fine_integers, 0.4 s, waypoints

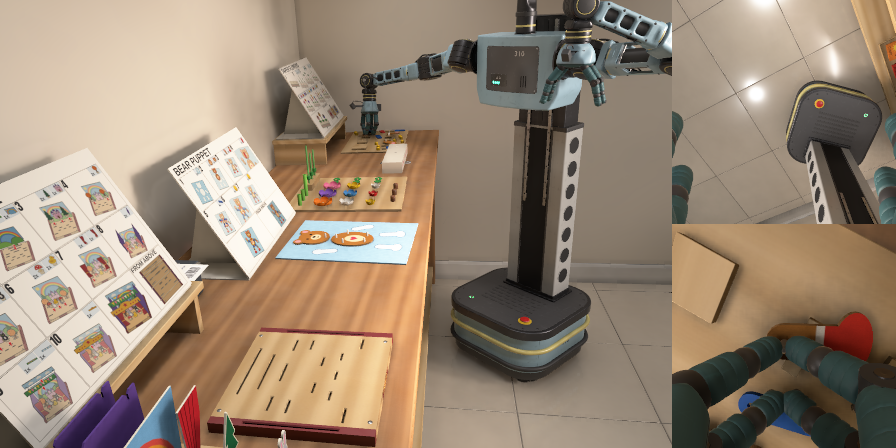R 98 -748 814, 18 15 -97, -31 -93 -20, 0, tips 19 -8 131, 19 8 131, -19 6 130, -19 -6 130. L 342 354 1086, 0 0 -100, 24 -97 0, 112, tips 19 66 131, 19 -66 131, -19 -66 131, -19 66 131. Base. Camera 1651 1135 1343, -54 -76 -37, -80 60 -7
9810,-74779,81352,-29136,4971,-2355,32,1857,-813,13066,1857,839,13104,-1857,564,13047,-1857,-617,13024,34177,35434,108640,31173,3877,67,11170,1855,6610,13105,1857,-6606,13105,-1857,-6606,13105,-1857,6611,13103,0,0,0

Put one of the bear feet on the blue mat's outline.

9845,-74745,83010,-29132,4971,-2351,0,1857,-35,12832,1857,-238,12623,-1857,-411,12670,-1857,172,12641,34177,35442,108639,31173,3877,67,11170,1855,6610,13104,1857,-6606,13105,-1857,-6606,13105,-1857,6614,13101,3,2,0
